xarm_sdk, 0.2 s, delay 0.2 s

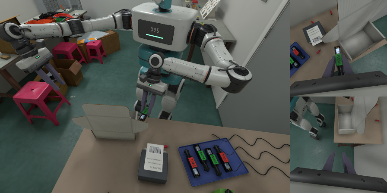R 579 -303 235, -8 30 -95, 97 25 0, 30. L 449 116 143, 37 1 -93, 1 -100 0, 26. Base. Camera 813 305 690, -60 -32 -73, -48 88 1
right.set_servo_cartesian([579.5, -303.3, 235.4, -180.0, -18.2, 104.3])
right.set_gripper_position(200)
left.set_servo_cartesian([448.8, 116.5, 143.4, -179.8, -21.7, 0.7])
left.set_gripper_position(173)
base.move(0.0, 0.0, 0.0)

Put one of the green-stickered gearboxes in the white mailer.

right.set_servo_cartesian([579.5, -303.2, 235.7, -180.0, -18.3, 104.3])
left.set_servo_cartesian([504.6, 44.9, 141.8, -180.3, -22.1, -3.8])
left.set_gripper_position(147)
base.move(-0.1, 0.0, 0.0)
